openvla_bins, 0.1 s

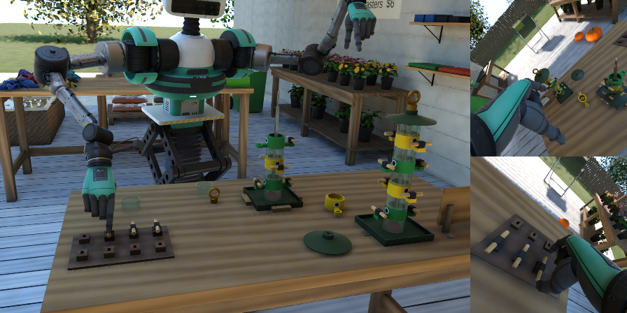R -317 161 1055, -2 95 31, 27 30 -91, 45, tips 15 6 124, 15 88 126, 7 44 74, -10 40 66, -22 39 60. L 366 -342 1301, -3 95 30, -7 -30 95, 72, tips 15 12 123, 15 -106 124, 6 -43 74, -10 -40 66, -21 -39 60. Base. Camera 546, 3 -95 -31

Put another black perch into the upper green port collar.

128 133 129 128 128 128 112 128 131 128 128 127 127 128 128 128 128 128 128 128 128 128 128 128 128 128 128 128 190 128 128 128 128 128 128 128 128 128 128 128 128 128 128 128 128 128 128
